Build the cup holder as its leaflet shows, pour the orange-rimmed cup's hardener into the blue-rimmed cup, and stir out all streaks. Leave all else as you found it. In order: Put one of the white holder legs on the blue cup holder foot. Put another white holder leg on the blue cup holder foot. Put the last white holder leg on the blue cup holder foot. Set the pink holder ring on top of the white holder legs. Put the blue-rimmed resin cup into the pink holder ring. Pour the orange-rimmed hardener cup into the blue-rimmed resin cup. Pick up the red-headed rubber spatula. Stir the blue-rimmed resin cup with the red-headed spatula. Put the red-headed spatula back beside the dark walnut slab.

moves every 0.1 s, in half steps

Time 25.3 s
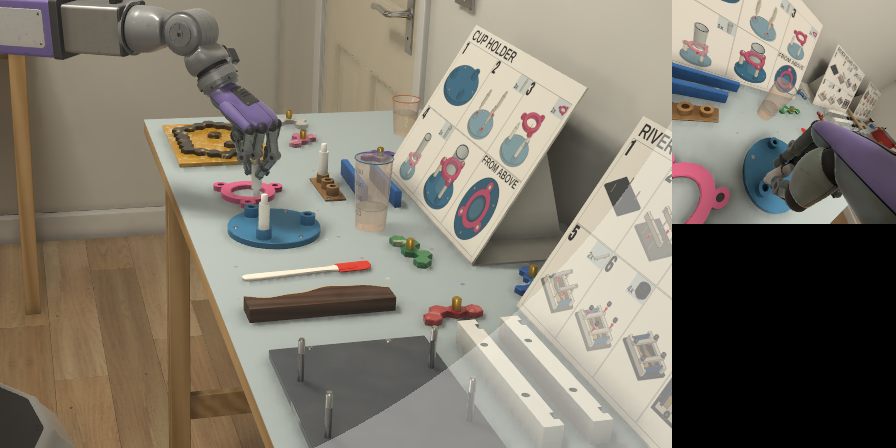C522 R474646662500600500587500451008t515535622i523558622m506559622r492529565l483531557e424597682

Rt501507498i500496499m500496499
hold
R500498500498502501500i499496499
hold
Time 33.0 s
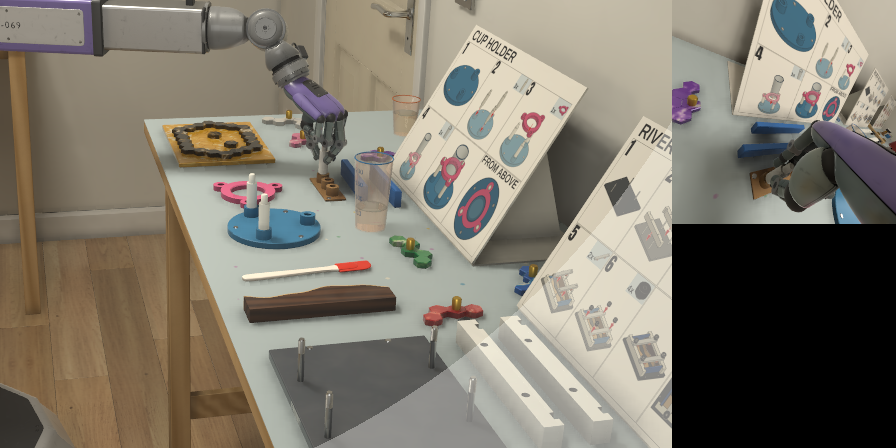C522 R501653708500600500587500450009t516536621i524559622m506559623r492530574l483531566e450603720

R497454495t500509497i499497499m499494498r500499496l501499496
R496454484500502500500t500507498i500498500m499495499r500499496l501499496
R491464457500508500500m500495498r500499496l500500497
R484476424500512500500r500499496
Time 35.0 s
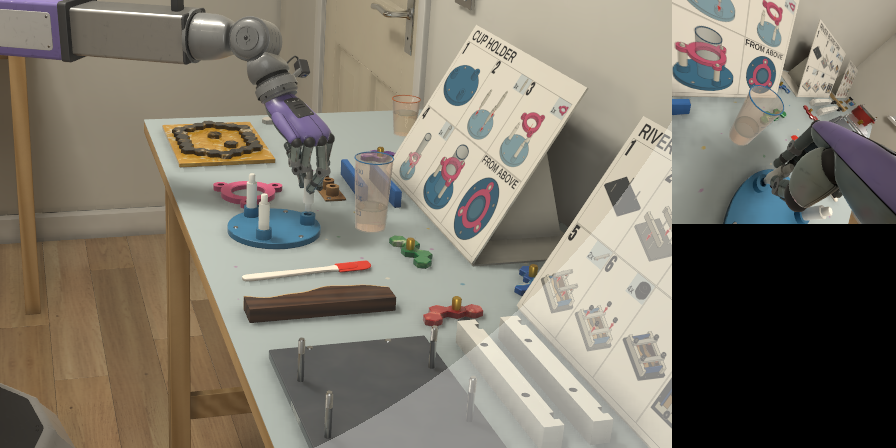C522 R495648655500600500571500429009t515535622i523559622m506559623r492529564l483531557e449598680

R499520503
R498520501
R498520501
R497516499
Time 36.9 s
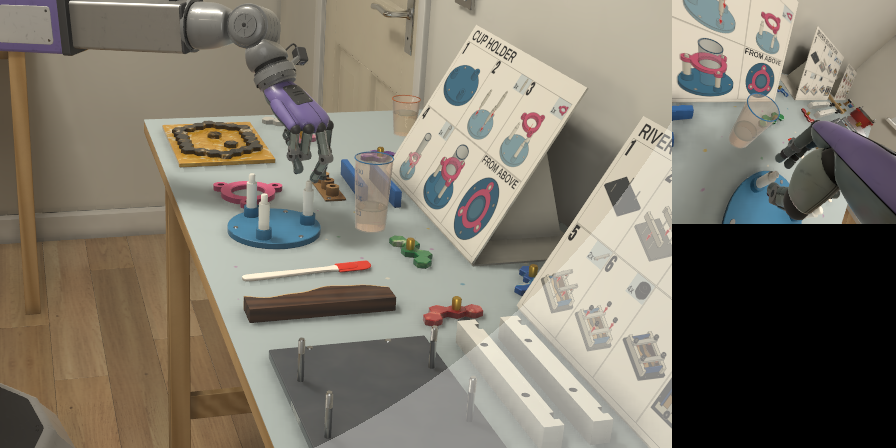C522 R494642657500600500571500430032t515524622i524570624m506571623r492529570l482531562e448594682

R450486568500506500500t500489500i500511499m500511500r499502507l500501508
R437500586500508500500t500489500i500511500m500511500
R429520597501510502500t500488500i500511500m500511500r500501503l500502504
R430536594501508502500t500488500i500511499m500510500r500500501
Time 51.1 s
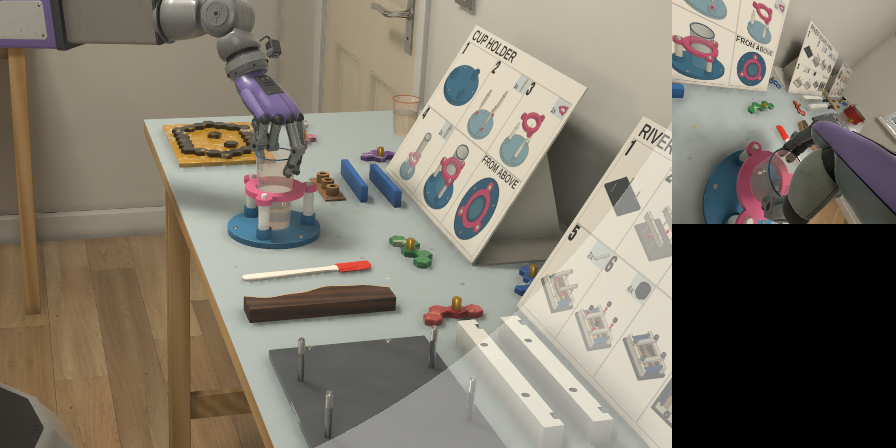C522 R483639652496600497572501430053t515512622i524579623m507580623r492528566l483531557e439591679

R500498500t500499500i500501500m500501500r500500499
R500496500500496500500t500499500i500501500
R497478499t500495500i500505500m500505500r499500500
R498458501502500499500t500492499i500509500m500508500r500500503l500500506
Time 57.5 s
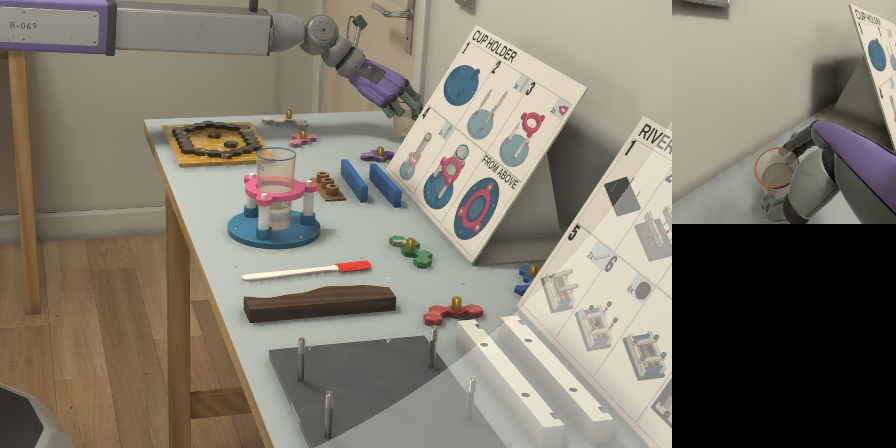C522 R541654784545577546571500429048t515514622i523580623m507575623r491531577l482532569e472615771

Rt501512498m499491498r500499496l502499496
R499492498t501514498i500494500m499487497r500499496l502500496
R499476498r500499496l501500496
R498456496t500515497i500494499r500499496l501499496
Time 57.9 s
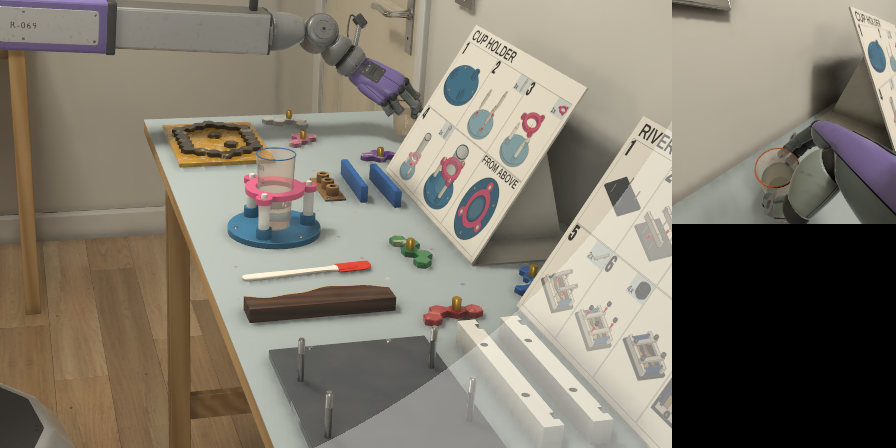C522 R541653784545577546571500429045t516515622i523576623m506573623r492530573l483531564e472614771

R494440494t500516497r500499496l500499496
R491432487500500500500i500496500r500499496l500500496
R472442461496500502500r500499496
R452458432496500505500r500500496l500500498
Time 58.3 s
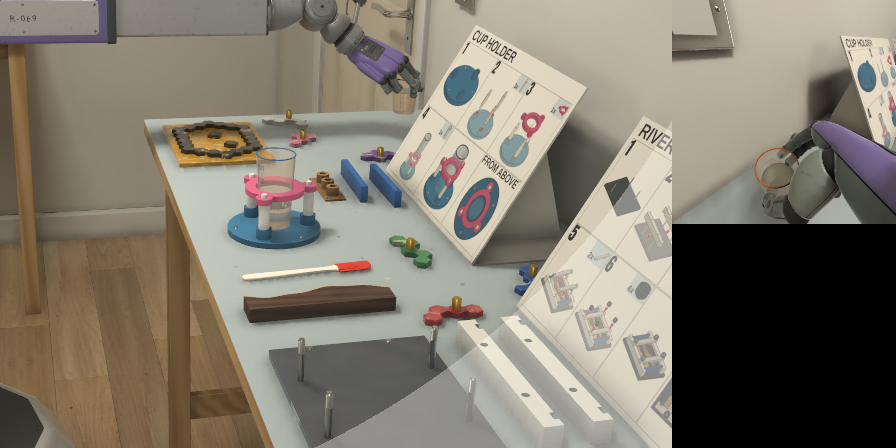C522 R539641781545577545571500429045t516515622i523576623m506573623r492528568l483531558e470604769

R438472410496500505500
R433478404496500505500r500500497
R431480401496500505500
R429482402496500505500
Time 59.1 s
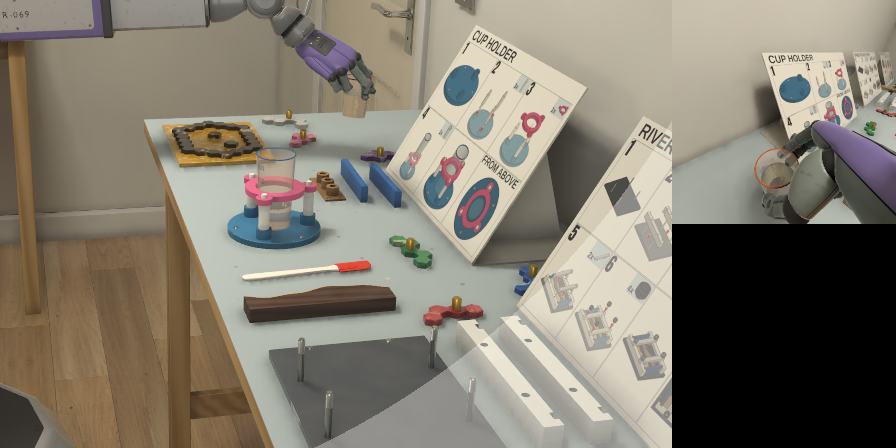C522 R513634743540582540571500429045t515515622i523576623m506573623r492529564l483531556e446596738

R429484402496500505500
R428484400496502505500
R430484399496502505500
R431484401496500505500
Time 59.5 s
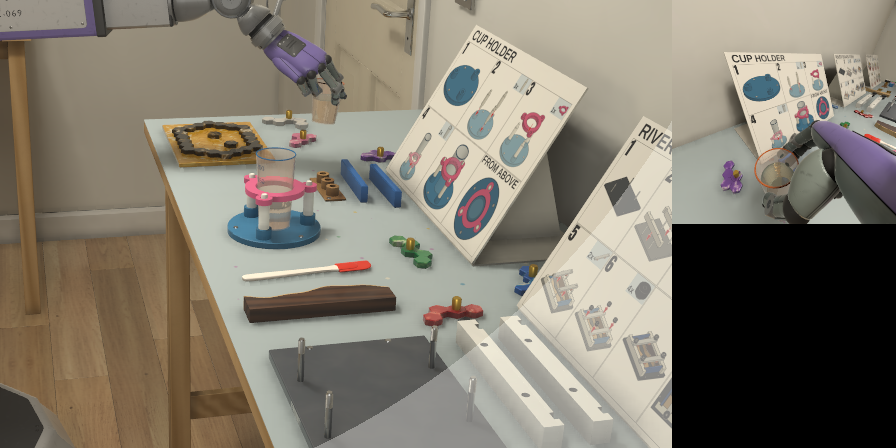C522 R501631726539584538570500429045t515515622i523576623m506573623r492529564l483531556e433593723

R432484403496500505500
R432484403496500505500
R433484400496500505500
R434486397496500505500
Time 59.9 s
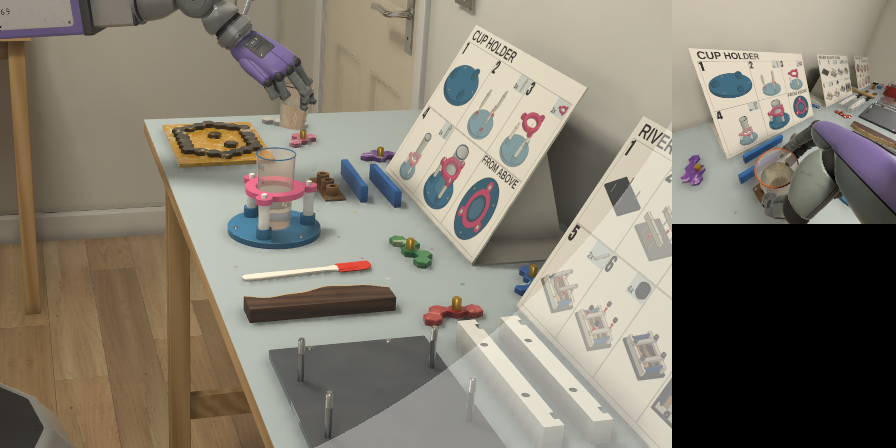C522 R488628706536586536571500429045t515515622i523576623m506573623r492529564l483531556e422590708

R434486397496500505500
R435486396496500505500
R439486399
R442486395496502505500
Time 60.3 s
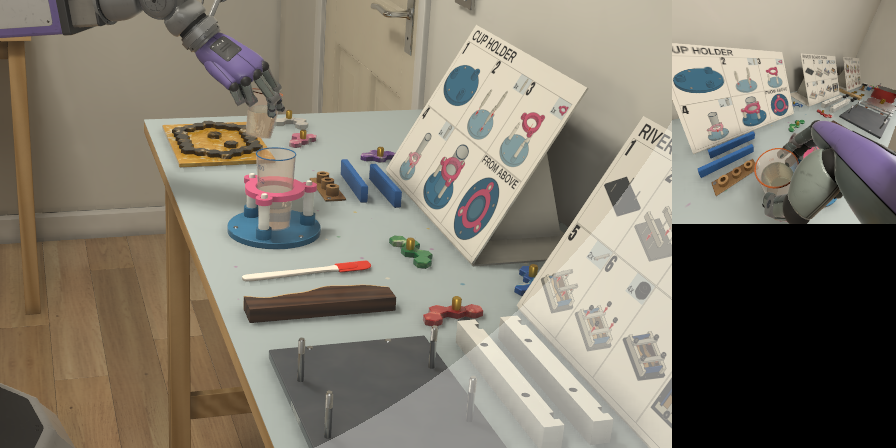C522 R474626683534588534571500429045t515515622i523576623m506573623r492529564l483531556e412587692

R447486392
R454488389496500505500
R464494386
R479498384497500504500
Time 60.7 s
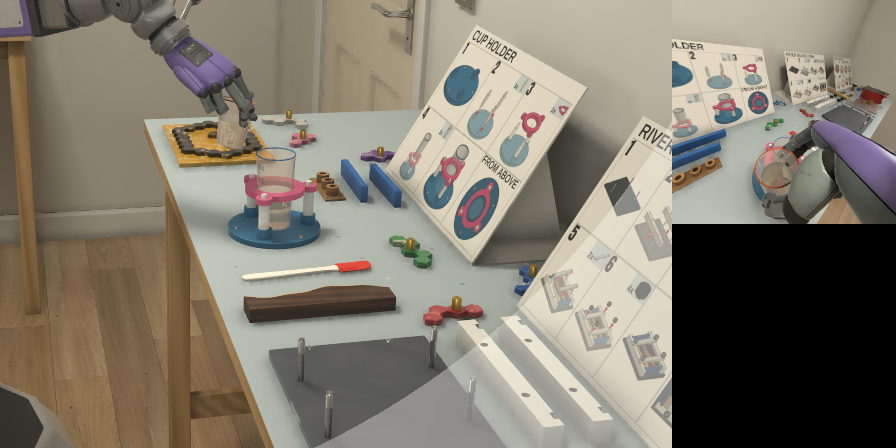C522 R465624662532589532571500430045t515515622i523576623m506573623r492529564l483531556e406585675

R501506388497502504500
R522514397
R532516424496500502500
R530514450t499516497m501490498
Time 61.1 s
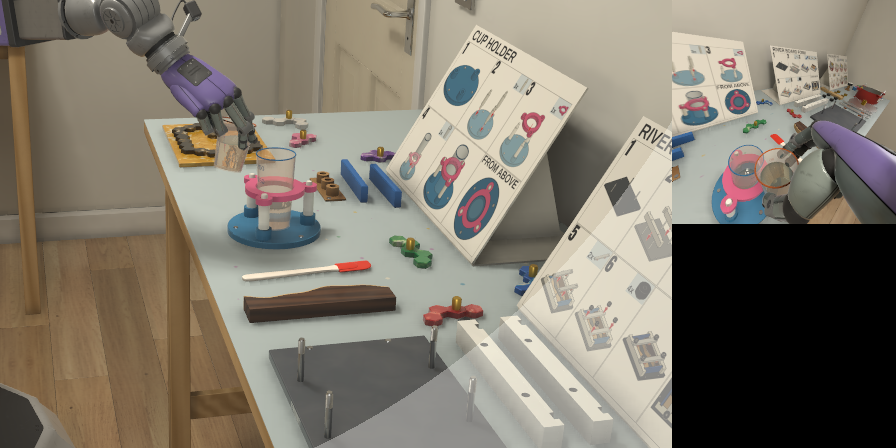C522 R468626642530590531571501429045t515515622i523576623m506573623r492529564l483531556e411586658

R519508476
R507502492498502501500
hold
hold
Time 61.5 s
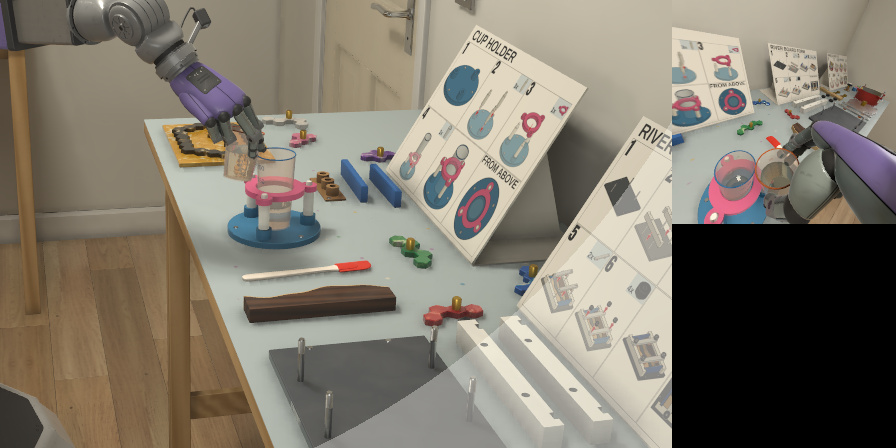C522 R471627638529591530571501429045t514515622i524576623m507573623r492529564l483531556e414587656

R498498501
Rt502516497
hold
R499500503
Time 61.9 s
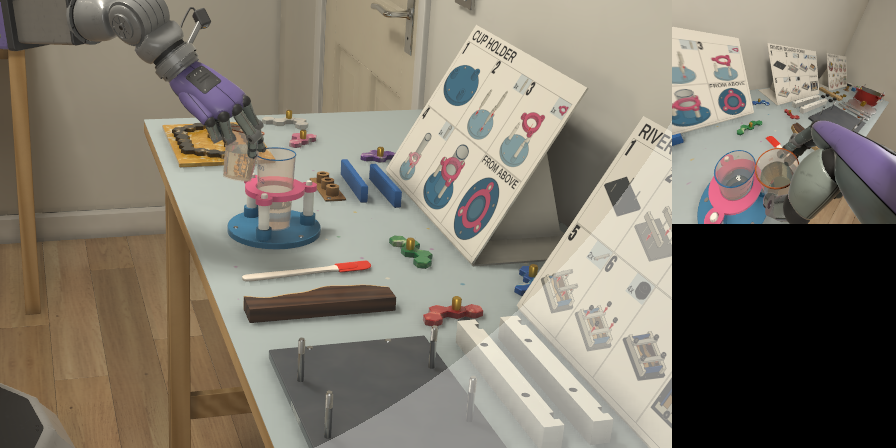C522 R470627638530591530570501429045t515515622i524576623m507573623r492529564l483531556e413587656

hold
R499498503
hold
Rt502516497m499489496
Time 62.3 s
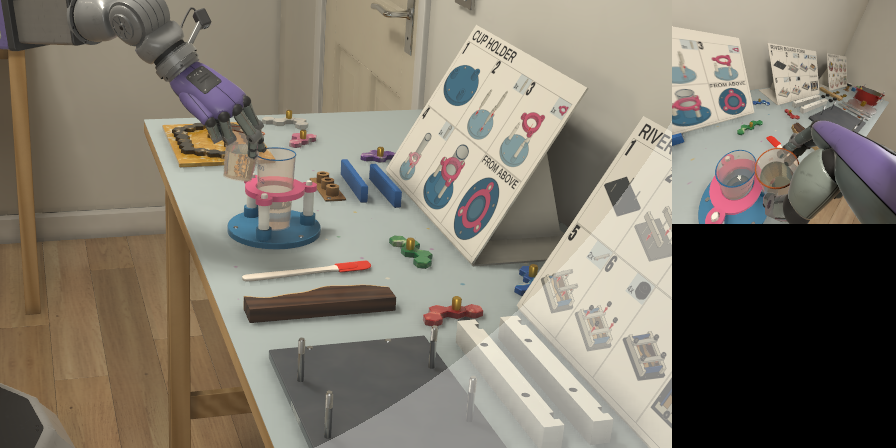C522 R471628639530591530570500429045t515515622i524576623m507573623r492529564l483531556e414587656

hold
R499498503496500502500
R503498505489500508500
R507498510482500517500
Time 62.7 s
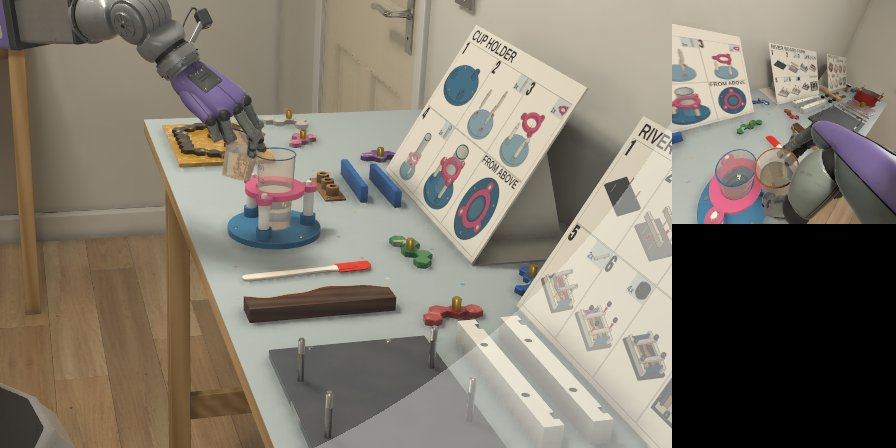C522 R471628639528592527570500429045t516515622i524576623m507573623r492529564l483531556e414586657

R512498514477500524500
R512498514474500528500
R513496516472500529500
R513496516470500529500
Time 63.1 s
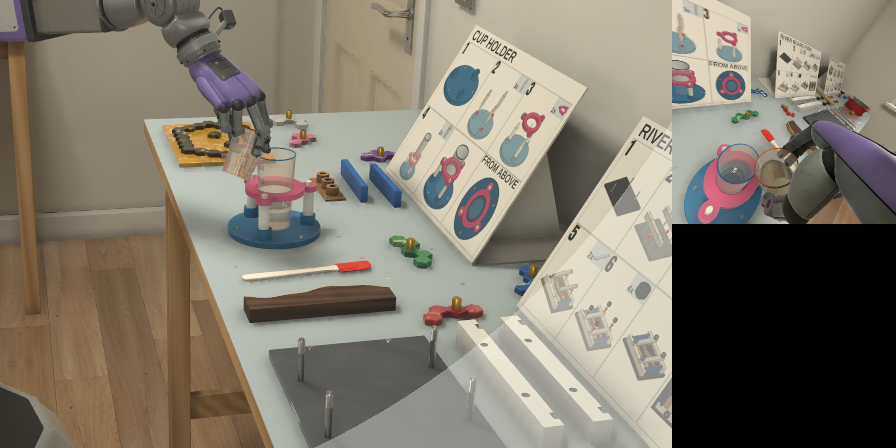C522 R472628641511599511570500429045t516515622i524576623m507573623r492529564l483531556e423583665

R514496513470500529500
R513496511470500529500
R511496512472500529500
R512496514472500529500
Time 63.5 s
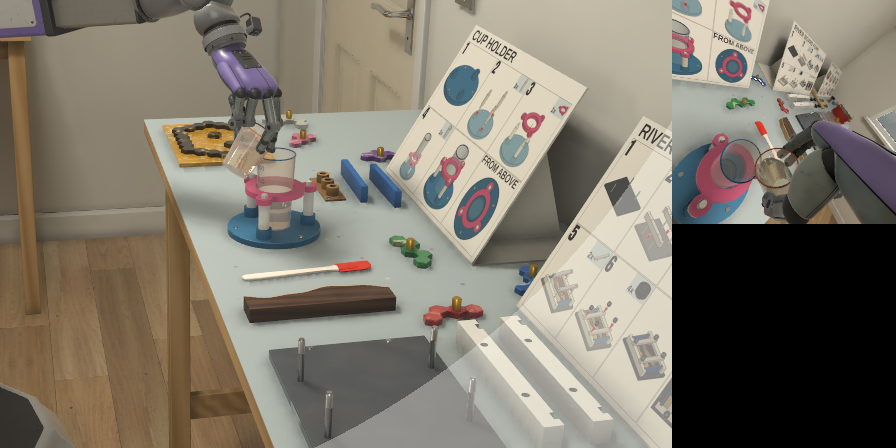C522 R474628643492599491570500429045t516515622i524576623m507573623r492529564l483531556e434582675

R511494512472500529500
R511494512471500531500
R508494511471500531500
R511496512470500529500
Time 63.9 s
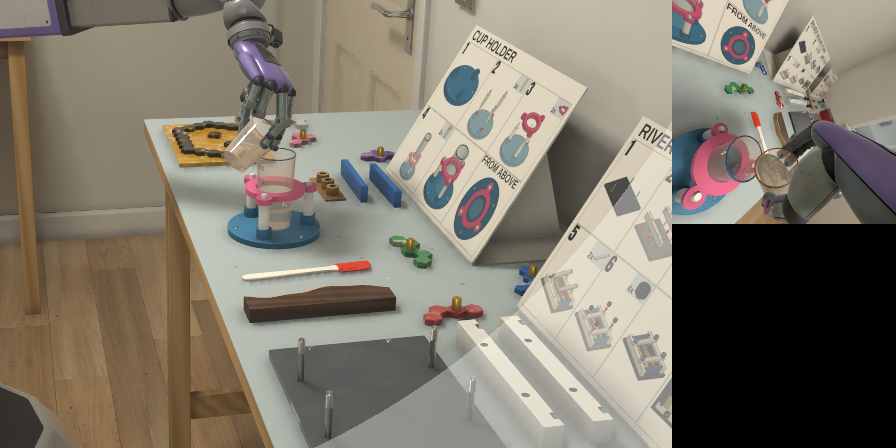C522 R476627644475593475570500429045t516515622i524576623m507573623r492529564l483531556e444583684

R511496512472500529500
R511498512472500529500
R510496510472500529500
R510498510472500529500
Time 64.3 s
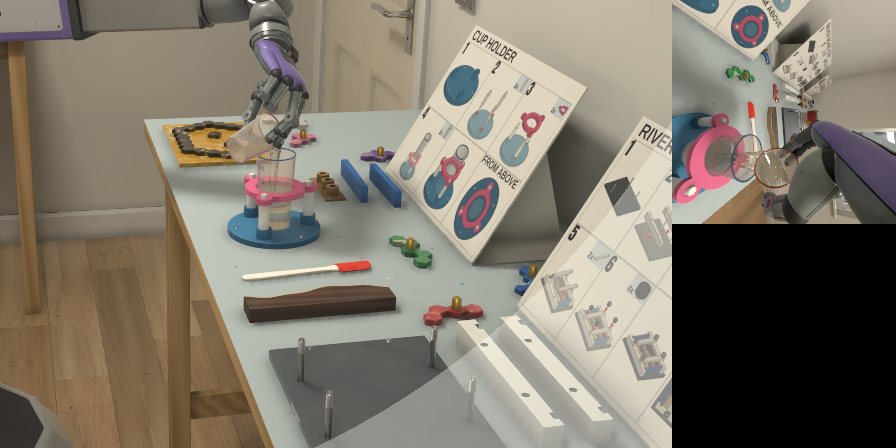C522 R478626646456578456570500429045t516515622i524576623m507573623r492529564l483531556e454587692

R508498511472500529500
R508498511470500529500
R511496512470500529500t499516497m499490497
R511498512470500529500
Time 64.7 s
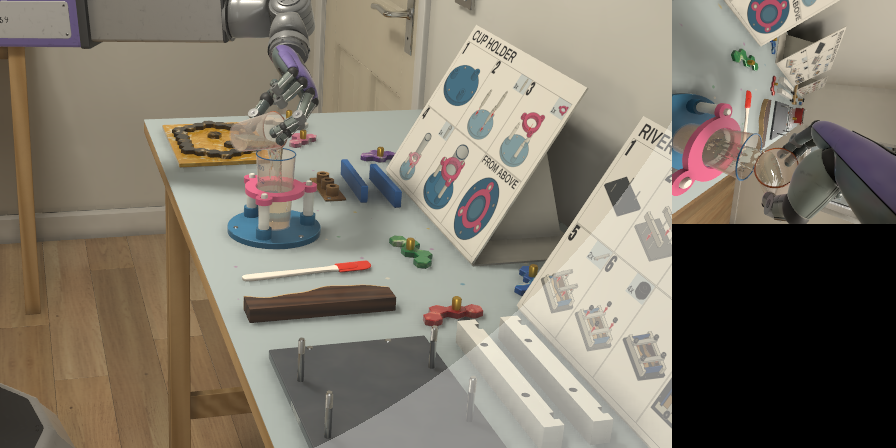C522 R479625648444561444570499429045t516515622i524576623m507573623r492529564l483531556e462594700

R511500512472500529500
R508502511472500529500
R509500509472500529500
R507502510474500528500
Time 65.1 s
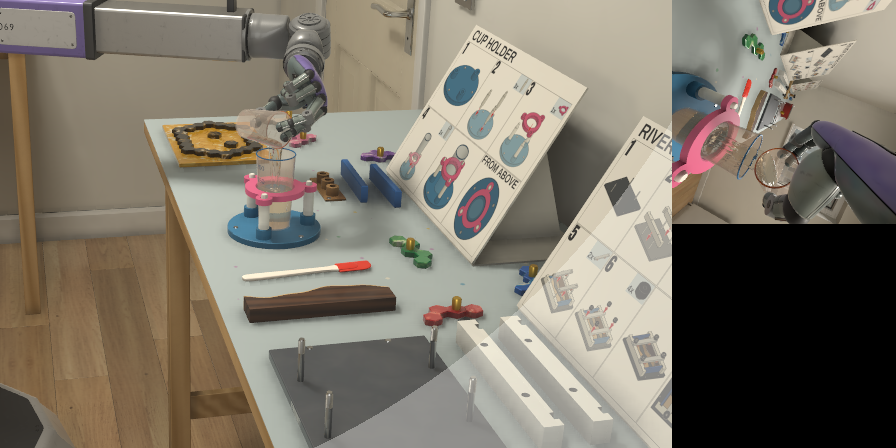C522 R481624650434534433571499429045t515515622i523576623m506573623r492529564l483531556e469604706

R506502508478502523500
R504502507483500518500
R502500504489500513500
R501500502493500508500
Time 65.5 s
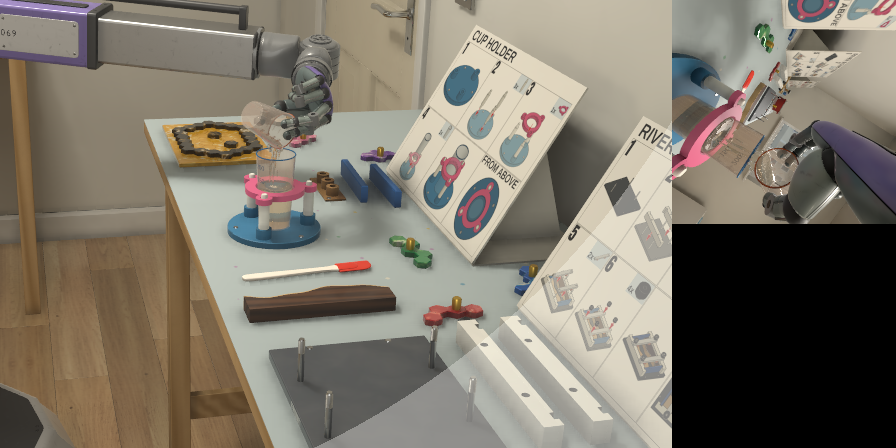C522 R483624651430516430571500429045t515515622i523576623m506573623r492529564l483531556e472611708

hold
hold
hold
hold
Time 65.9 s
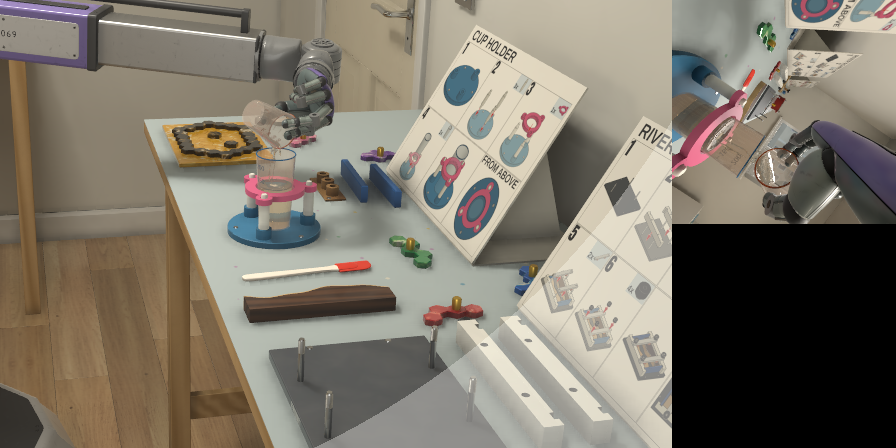C522 R483624651430514430570500429045t515515622i523576623m506573623r492529564l483531556e473612709

hold
hold
hold
hold
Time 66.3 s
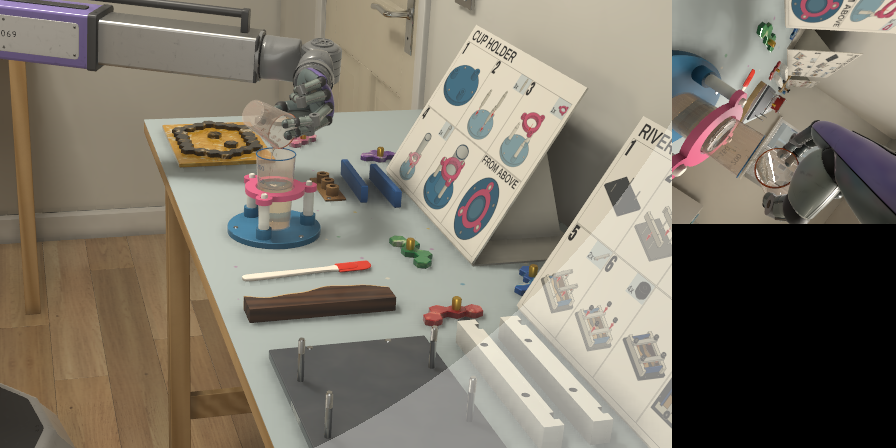C522 R483624651430514430570500429045t515515622i523576623m506573623r492529564l483531556e473612708

hold
hold
hold
hold
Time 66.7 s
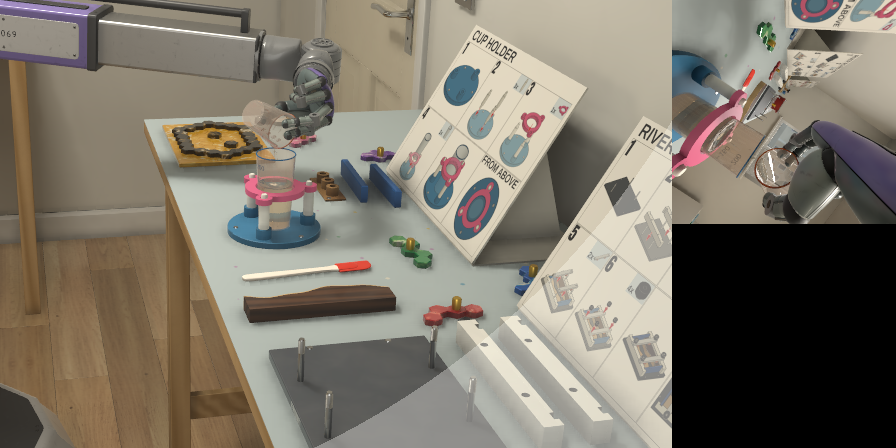C522 R483624651430514430570500429045t515515622i523576623m506573623r492529564l483531556e473612708

hold
hold
hold
hold
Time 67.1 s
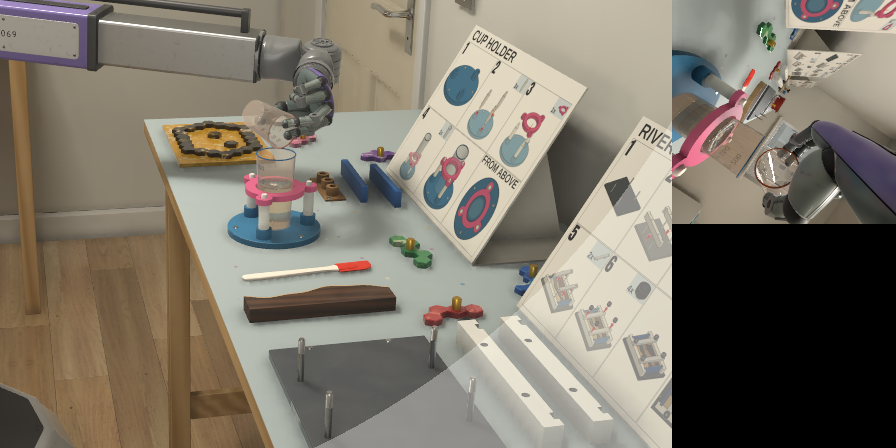C522 R483624651430514430570500429045t515515622i523576623m506573623r492529564l483531556e473612708

hold
hold
hold
R496498497
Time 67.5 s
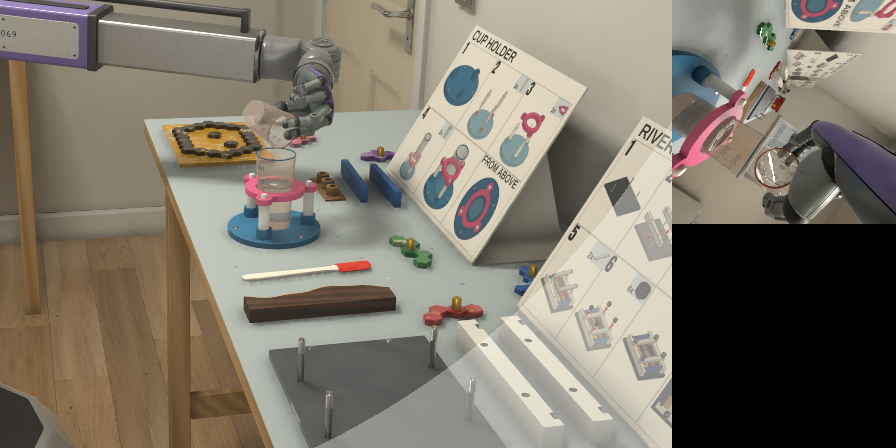C522 R483624651430514430570500429045t515515622i523576623m506573623r492529564l483531556e473612708

hold
hold
hold
R497498499
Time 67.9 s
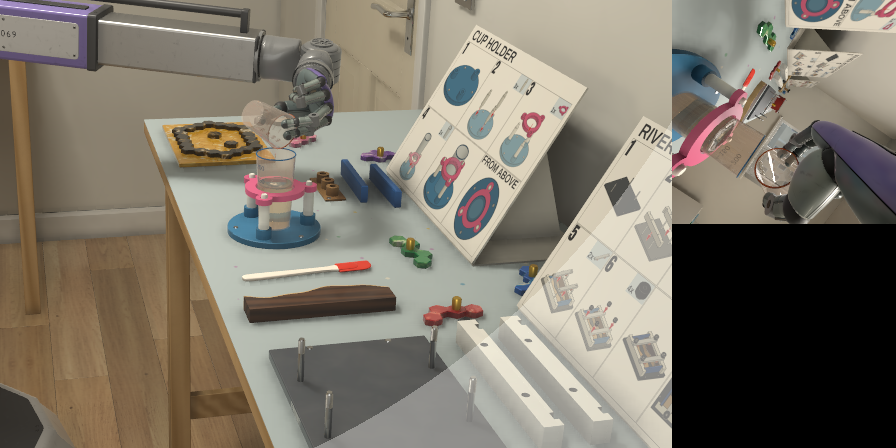C522 R483624651430514430570500429045t515515622i523576623m506573623r492529564l483531556e473612708

hold
hold
hold
hold
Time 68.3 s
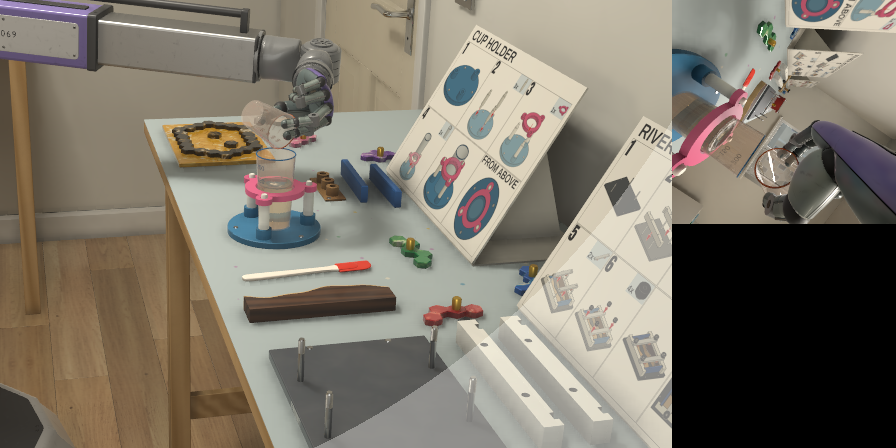C522 R483624651430514430570500429045t515515622i523576623m506573623r492529564l483531556e473612708

hold
hold
hold
hold
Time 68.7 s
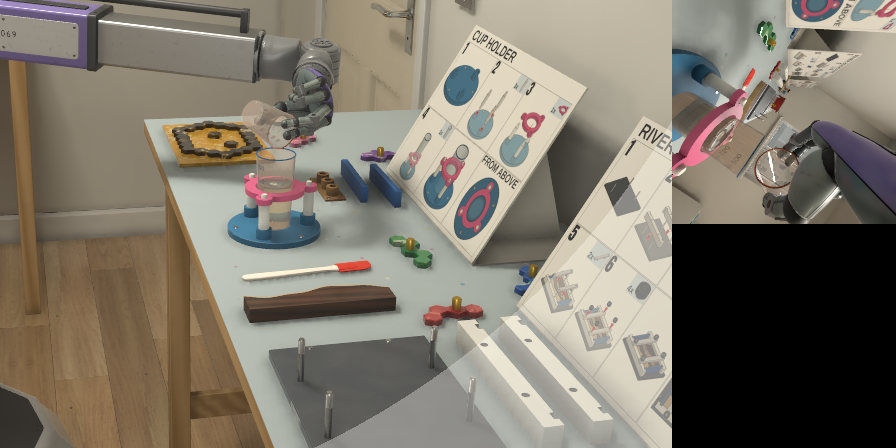C522 R483624651430514430570500429045t515515622i523576623m506573623r492529564l483531556e473612708

hold
hold
hold
hold
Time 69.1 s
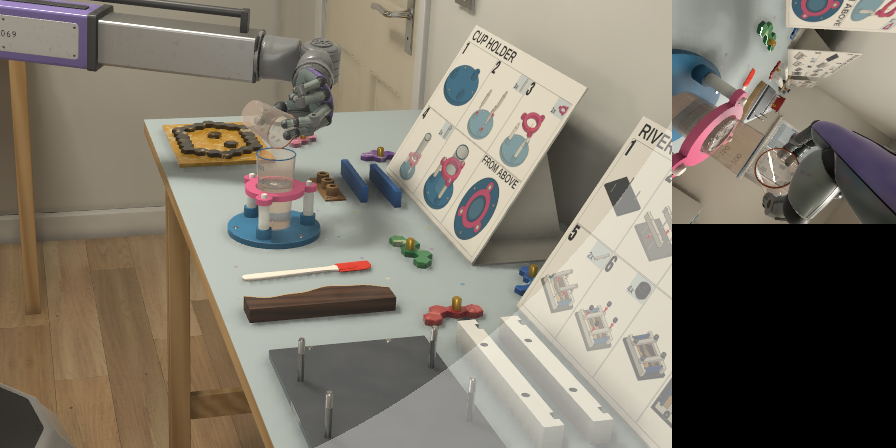C522 R483624651430514430570500429045t515515622i523576623m506573623r492529564l483531556e473612708

hold
hold
hold
hold
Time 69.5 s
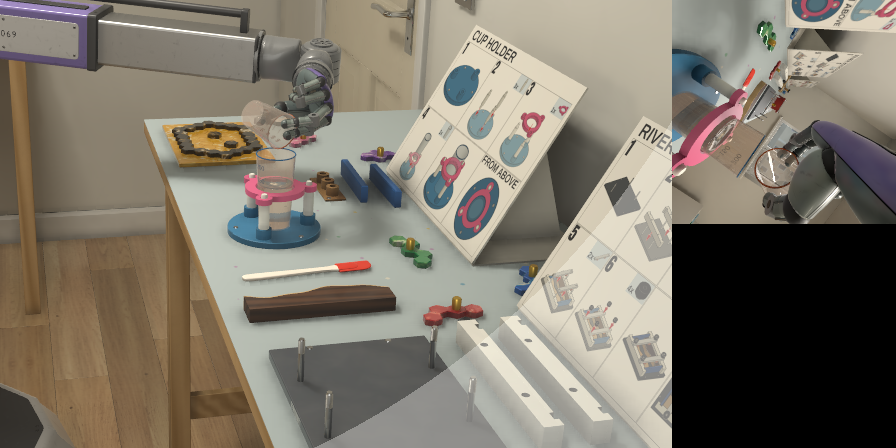C522 R483624651430514430570500429045t515515622i523576623m506573623r492529564l483531556e473612708

hold
hold
hold
hold
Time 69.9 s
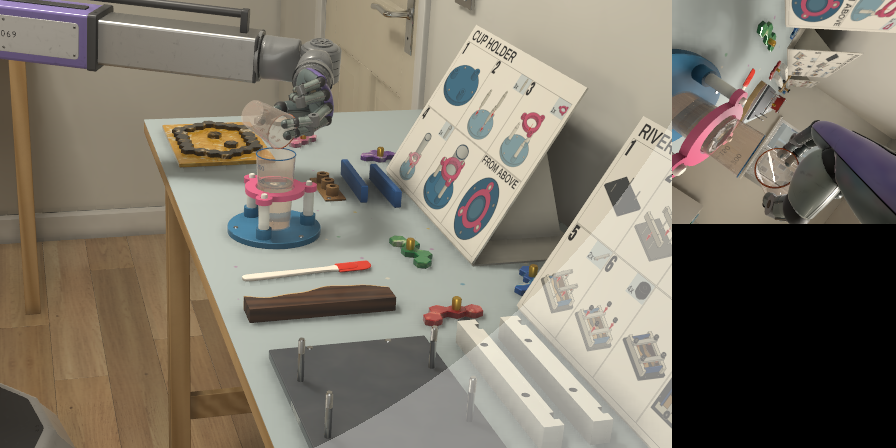C522 R483624651430514430570500429045t515515622i523576623m506573623r492529564l483531556e473612708

hold
hold
hold
Ri499495499m501490497
